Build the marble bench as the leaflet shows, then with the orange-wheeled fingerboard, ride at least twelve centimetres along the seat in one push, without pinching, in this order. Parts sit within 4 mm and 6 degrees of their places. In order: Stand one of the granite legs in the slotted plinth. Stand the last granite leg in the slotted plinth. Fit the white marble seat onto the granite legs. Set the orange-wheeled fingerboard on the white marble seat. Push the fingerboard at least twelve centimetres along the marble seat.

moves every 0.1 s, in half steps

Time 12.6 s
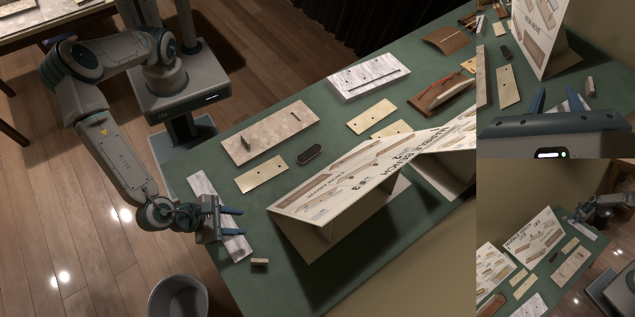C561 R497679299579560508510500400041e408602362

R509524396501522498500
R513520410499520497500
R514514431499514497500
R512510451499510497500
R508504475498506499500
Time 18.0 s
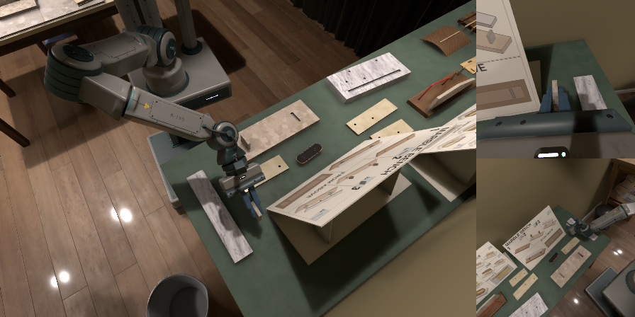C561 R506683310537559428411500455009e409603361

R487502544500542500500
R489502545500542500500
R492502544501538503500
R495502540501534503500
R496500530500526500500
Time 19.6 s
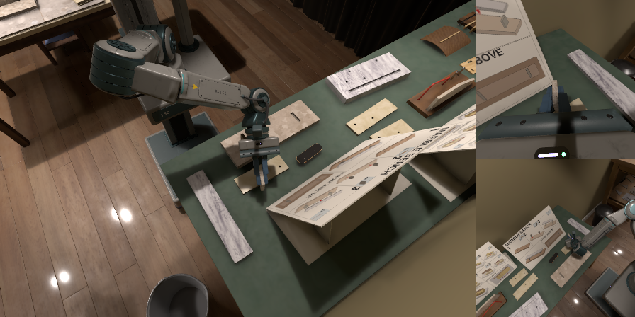C561 R512683335511559420401500487009e433602364

B482499572
B480499576
R499500502 B479498579
R501500503 B479498578
B481499573
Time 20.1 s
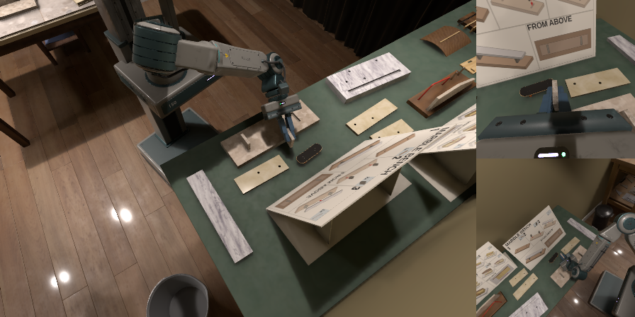C561 R536683373532559425408500461009e452602380

B483499563
B486499552
R499498499 B489499540
B493500525
R499500496
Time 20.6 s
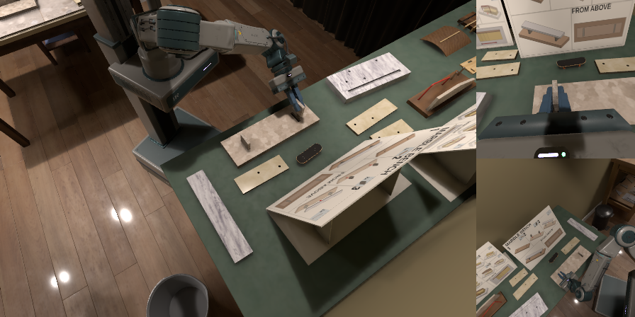C561 R545683400544559432416500446009e461602392

R498500494
hold
R500500500
hold
hold
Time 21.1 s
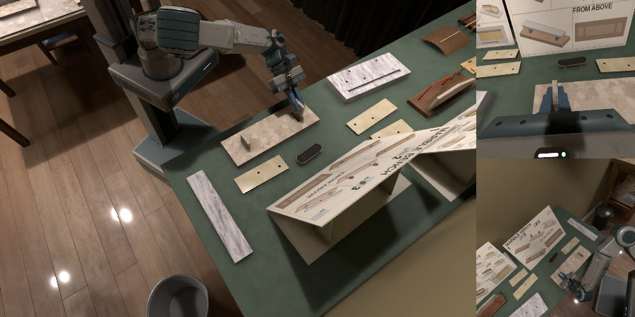C561 R545683400544559432416500446009e461602392

hold
hold
R497508497
R498516494
R496522493
R498520494499500501500
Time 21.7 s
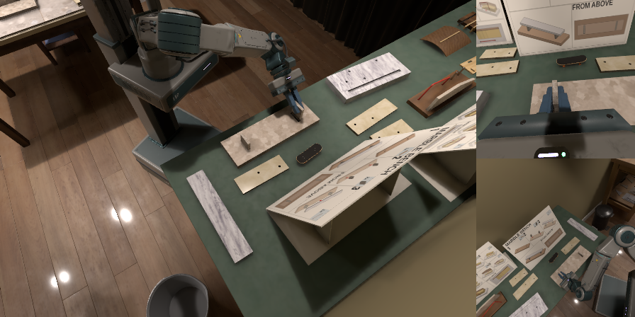C561 R544686399544559432416500446009e461604391

R497518497
R499516499
R499514499
R500514500
R500518500
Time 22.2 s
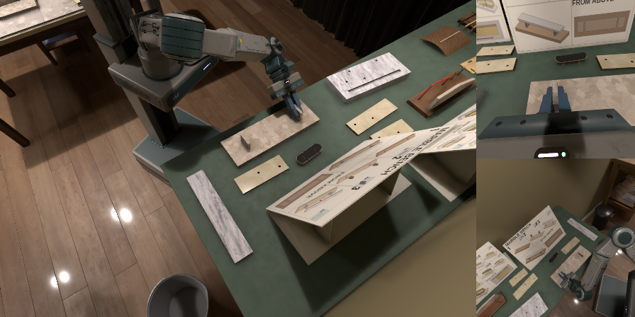C561 R544689398544557431416499446009e463606391

R500522500
hold
hold
R500520497507500505500
hold
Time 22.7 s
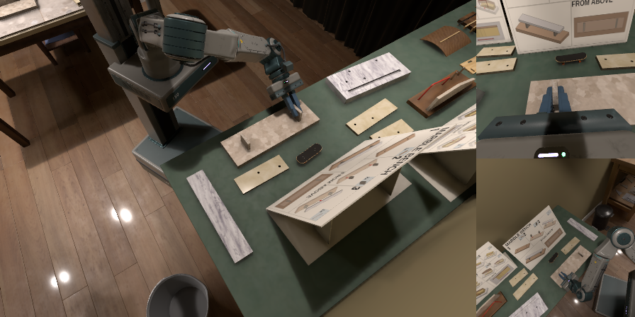C561 R544689399544556430416499446009e464607391

hold
R500508497
R500498497507500505500
R502492499508500506500
R500488500508500506500
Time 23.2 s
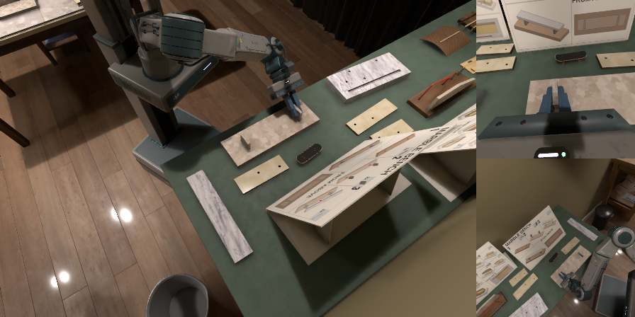C561 R544689398543560432416499446009e462606391

R500490503505500503500
hold
hold
hold
R500504500501500501500
R500508500
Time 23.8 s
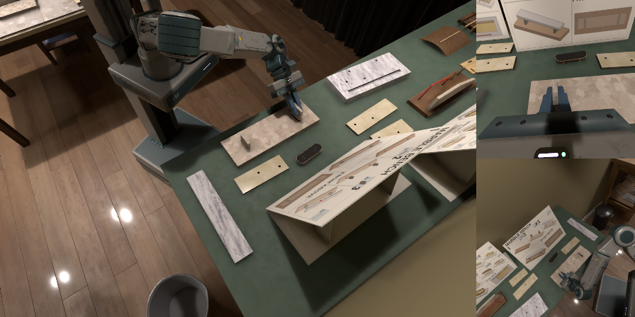C561 R544688399542562434416499446009e461605391

R500510500
R500510500
R499510499
R499510499
R500510500
